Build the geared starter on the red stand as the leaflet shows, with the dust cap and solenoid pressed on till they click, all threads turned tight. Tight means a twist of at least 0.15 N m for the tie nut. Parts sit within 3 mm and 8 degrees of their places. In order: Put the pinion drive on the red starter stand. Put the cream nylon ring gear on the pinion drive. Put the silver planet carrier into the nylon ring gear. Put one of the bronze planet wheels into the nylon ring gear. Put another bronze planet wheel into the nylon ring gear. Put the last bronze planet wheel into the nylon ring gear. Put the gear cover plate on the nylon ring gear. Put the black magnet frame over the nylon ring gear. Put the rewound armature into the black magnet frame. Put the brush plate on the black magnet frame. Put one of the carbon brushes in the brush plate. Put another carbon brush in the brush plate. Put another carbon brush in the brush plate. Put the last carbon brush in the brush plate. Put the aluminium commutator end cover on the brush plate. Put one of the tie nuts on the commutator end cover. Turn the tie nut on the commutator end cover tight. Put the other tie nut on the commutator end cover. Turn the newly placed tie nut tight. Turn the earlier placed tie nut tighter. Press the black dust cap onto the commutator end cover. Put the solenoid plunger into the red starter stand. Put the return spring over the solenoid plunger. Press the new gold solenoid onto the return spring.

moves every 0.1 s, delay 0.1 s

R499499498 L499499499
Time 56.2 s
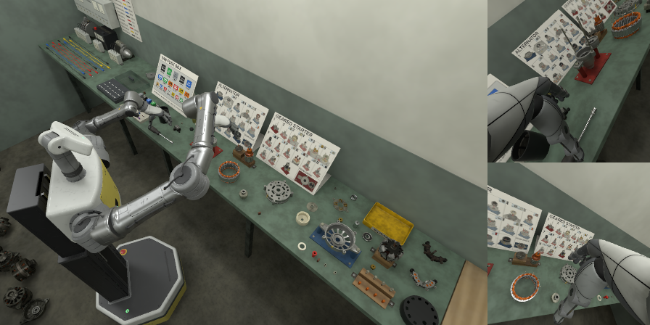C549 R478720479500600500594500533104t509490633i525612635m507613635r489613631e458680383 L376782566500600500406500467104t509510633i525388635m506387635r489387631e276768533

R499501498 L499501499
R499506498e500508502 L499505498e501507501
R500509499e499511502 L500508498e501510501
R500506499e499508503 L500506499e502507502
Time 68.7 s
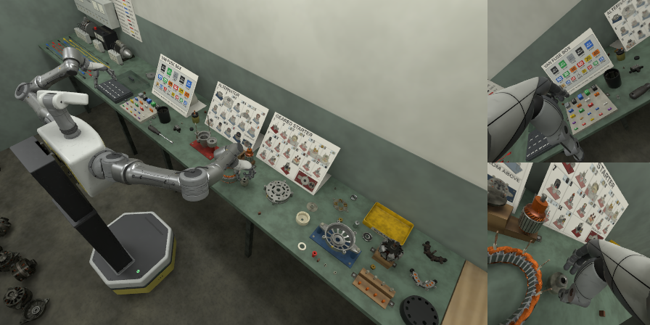C549 R506797479504599488595500531040t514523634i526578636m506578635r489544572e457709401 L294739613500600500434500425104t509510633i525388635m506387635r489387631e203732572

R499502499
hold
Rt500501501i500498500m500498500
Rt501504501i500494500m500495500
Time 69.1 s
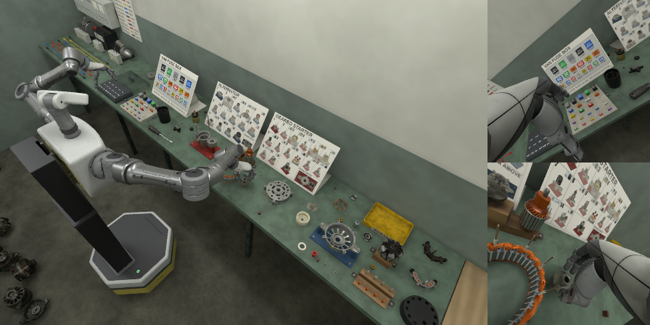C549 R506800479504599488595500531040t514523634i526578636m506578635r489544572e457710402 L294739613500600500434500425104t509510633i525388635m506387635r489387631e203733572

hold
Rt501505500i500494500m500495500
Rt501505500i500494500m500495500
Rt501505500i500494500m500495500
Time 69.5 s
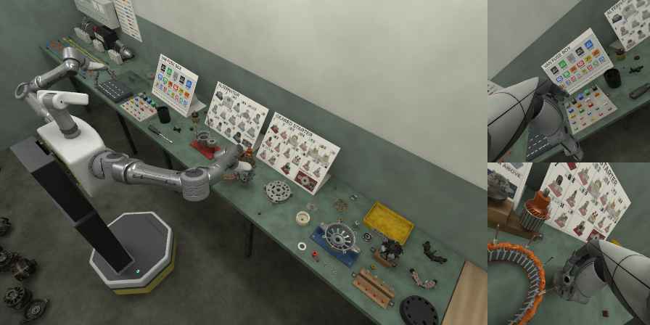C549 R506800479504599488595500531030t515527635i526572636m506573635r489544572e457710402 L294739613500600500434500425104t509510633i525388635m506387635r489387631e203732572

Rt501505500i500494500m500495500
Rt500500499i500494500m500495500
Ri500499500m500495500
Rt500503500i499497499m500499500
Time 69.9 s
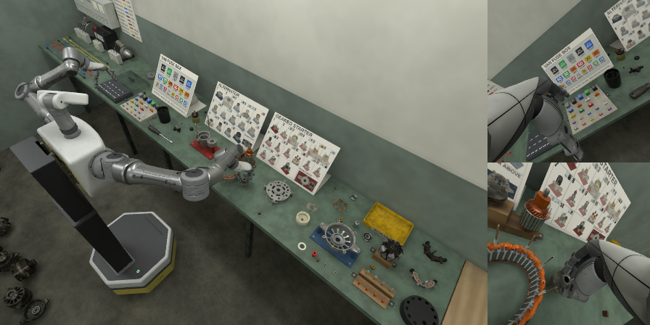C549 R506800479504599488595500531021t515530635i526567636m506567636r489544572e457710402 L294739613500600500434500425104t509510633i525388635m506387635r489387631e203732572

Rt501510499i499495499m500499499r500500499
Rt502514497i499493498m500497498r500500497
Rt501513497r500500497
Rt501513497i499492497m500495498r500500497
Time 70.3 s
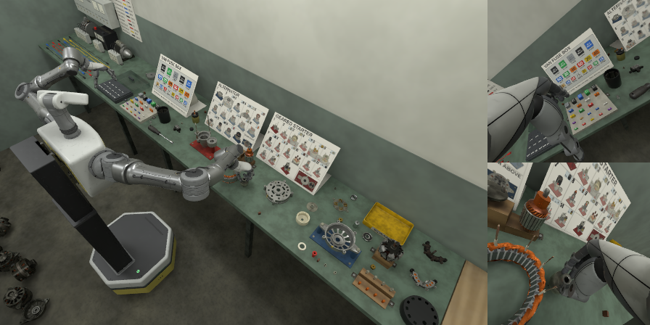C549 R506800479504599488595500531019t515531635i526566636m506566635r489544570e457710402 L294739613500600500434500425104t509510633i525388635m506387635r489387631e203732572

Rt501512497r500500497
Rt501512497r500500497
Rt501513497r500500497
hold
Rt501513497r500501497
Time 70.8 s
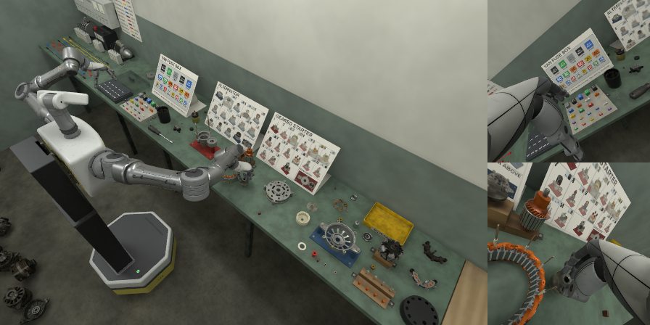C549 R506800479504599488595500530018t515531635i527565636m507565635r489544565e457710402 L294739613500600500434500425104t509510633i525388635m506387635r489387631e203732572

R500497499
R500486499
R500472500t501513497i498492498r500501498
R499459500t502515496i498491498m500494498
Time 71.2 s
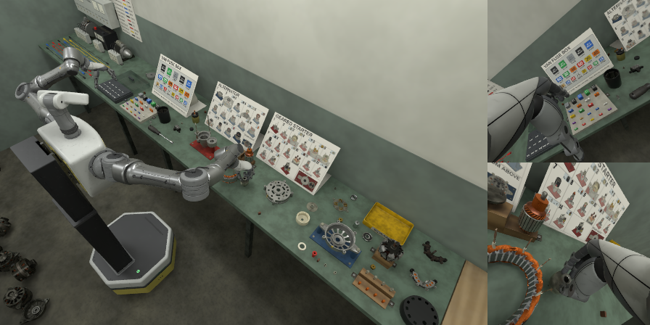C549 R506796479504599488595500530018t515531635i527566636m507566635r489545562e457709401 L295739613500600500434500425104t509510633i525388635m506387635r489387631e203732572

R498450500t502516495i498490497r500501498
R495447503500501500500t502517495m500493497r500501499
R491448509500504501500t502516495
R485452517500507501500t502516496e502487514
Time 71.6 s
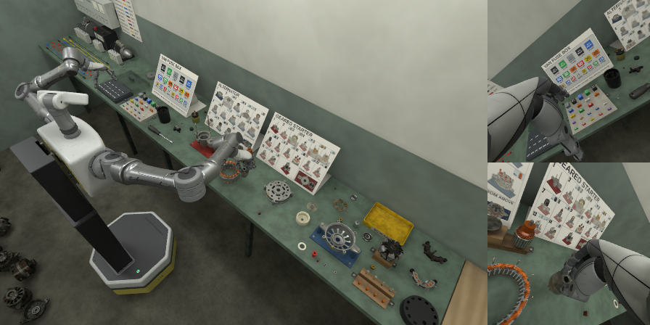C549 R505775480504599488596499529018t515532634i527565636m507566635r489546560e454703397 L294738612500600500434500425104t509510633i525388635m506387635r489387631e203733572

R480457524500509500500t502516495
R474464530499512500500t502516495
R470471534499514500500t502516495
R468475536499515500500
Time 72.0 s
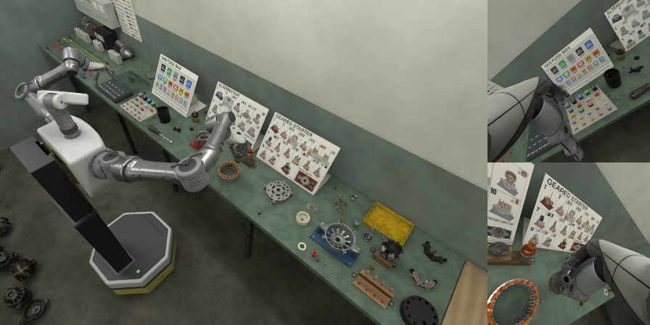C549 R494757493502599488599500511018t515532634i527565636m507565635r489546560e457697409 L294739613500600500434500425104t509510633i525388635m506387635r489387631e203732572

R467477537499515501500
R467478538500516500500
R467478537500516500500e502490557
R466478537499515500500e496483558
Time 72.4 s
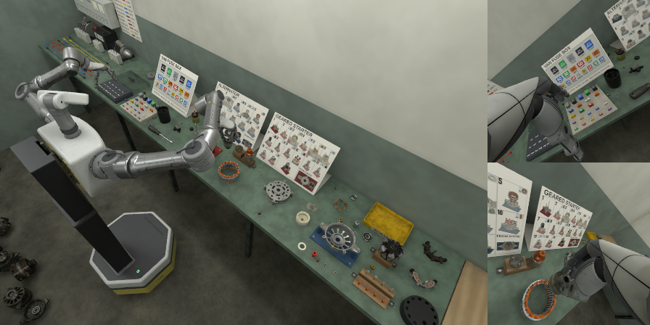C549 R482749507499599488600500490018t515532634i527565636m507565635r489546560e459695425 L294739613500600500434500425104t509510633i525388635m506387635r489387631e203732572

R466478537499515500500e489475558
R466478537499516500500e482469557
R467478536500516501500e476468555
R468478536500515500500e471468553
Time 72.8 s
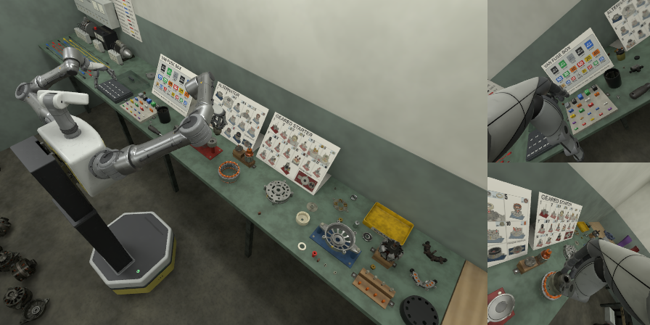C549 R467740524496599488594500467018t515532634i527565636m507565635r489546560e455685449 L294739613500600500434500425104t509510633i525388635m506387635r489387631e203733572

R468478535500515500500e467471552
R468477535500515500500e463473551
R469480534500515500500e460478549
R471489532500514500500e462487545
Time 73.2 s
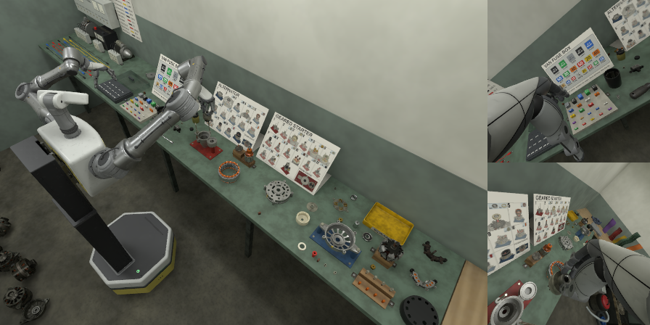C549 R453731540493599489584500446018t515532634i527565636m507565635r489546560e441672471 L294739613500600500434500425104t509510633i525388635m506387635r489387631e203733572

R474500528501512500500e468497540
R484512517501508500500e480502527
R494520505e491503515
R500514499e497503507
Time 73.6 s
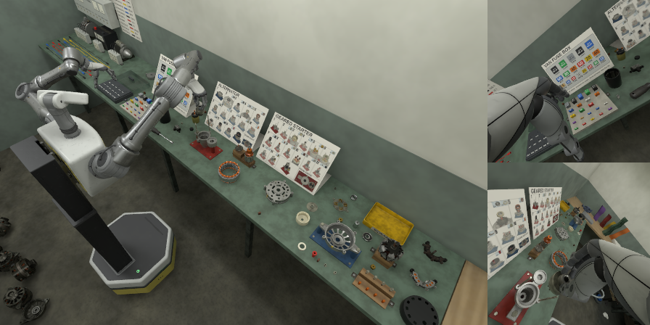C549 R444733551492599490574500433018t515532634i527565636m507565635r489546560e428668487 L294739613500600500434500425104t509510633i525388635m506387635r489387631e203732572

Ri497489496e499502503
hold
R499498498
hold
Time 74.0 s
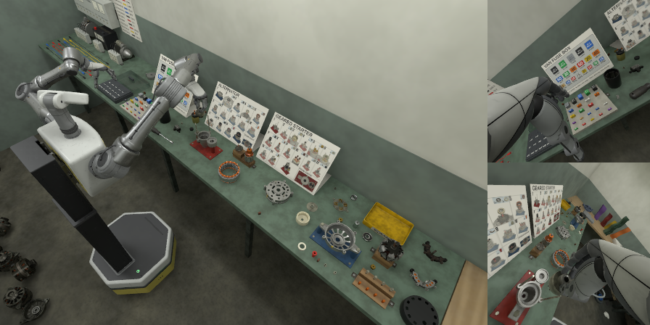C549 R444736551491599491575500433018t515531634i527565636m507565635r489546560e427668488 L294739613500600500434500425104t509510633i525388635m506387635r489387631e203733572

hold
R501498497
R501498496
hold
